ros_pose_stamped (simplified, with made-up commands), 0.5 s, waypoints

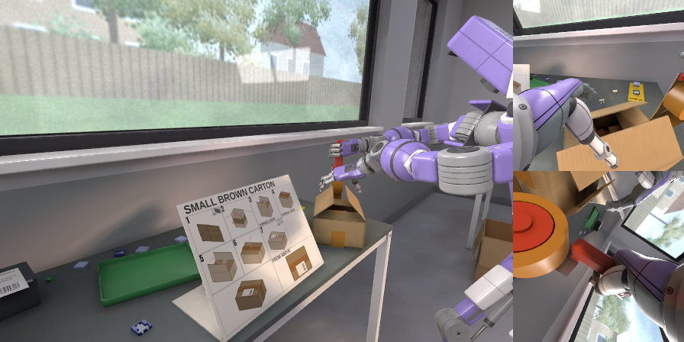R 512 -472 287, 82 -55 -11, 55 83 -7, 0, tips 35 65 101, 20 39 70, 6 37 67, -10 35 62. L 514 -213 188, -3 -50 -86, -97 21 -9, 96, tips 15 21 118, 21 -112 120, 4 -113 121, -13 -113 118. Base. Camera 816 808 477, 1 -98 -22, -100 -1 2
right_pose: {position: {x: 0.5123, y: -0.4719, z: 0.2874}, orientation: {x: 0.193, y: 0.720, z: -0.216, w: 0.631}}
right_gripper: {position: 0.0000}
right_thumb: {thumb_x: 0.0348, thumb_y: 0.0653, thumb_z: 0.1015}
right_index: {index_x: 0.0200, index_y: 0.0386, index_z: 0.0697}
right_middle: {middle_x: 0.0056, middle_y: 0.0367, middle_z: 0.0669}
right_ring: {ring_x: -0.0095, ring_y: 0.0346, ring_z: 0.0623}
left_pose: {position: {x: 0.5141, y: -0.2129, z: 0.1876}, orientation: {x: 0.596, y: -0.760, z: 0.195, w: 0.172}}
left_gripper: {position: 0.0960}
left_thumb: {thumb_x: 0.0150, thumb_y: 0.0209, thumb_z: 0.1183}
left_index: {index_x: 0.0211, index_y: -0.1125, index_z: 0.1203}
left_middle: {middle_x: 0.0044, middle_y: -0.1128, middle_z: 0.1214}
left_ring: {ring_x: -0.0129, ring_y: -0.1135, ring_z: 0.1178}
base: {forward: 0.0000, left: 0.0000, turn_left: 0.000}

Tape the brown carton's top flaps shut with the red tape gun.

right_pose: {position: {x: 0.5143, y: -0.4639, z: 0.2859}, orientation: {x: 0.187, y: 0.723, z: -0.219, w: 0.628}}
right_thumb: {thumb_x: 0.0338, thumb_y: 0.0685, thumb_z: 0.0993}
right_index: {index_x: 0.0191, index_y: 0.0435, index_z: 0.0518}
right_middle: {middle_x: 0.0046, middle_y: 0.0446, middle_z: 0.0607}
right_ring: {ring_x: -0.0105, ring_y: 0.0417, ring_z: 0.0455}
left_pose: {position: {x: 0.5140, y: -0.2127, z: 0.1543}, orientation: {x: 0.596, y: -0.760, z: 0.196, w: 0.172}}
left_gripper: {position: 0.0855}
left_thumb: {thumb_x: 0.0150, thumb_y: 0.0058, thumb_z: 0.1247}
left_index: {index_x: 0.0210, index_y: -0.0910, index_z: 0.1254}
left_middle: {middle_x: 0.0044, middle_y: -0.0902, middle_z: 0.1254}
left_ring: {ring_x: -0.0128, ring_y: -0.0901, ring_z: 0.1216}
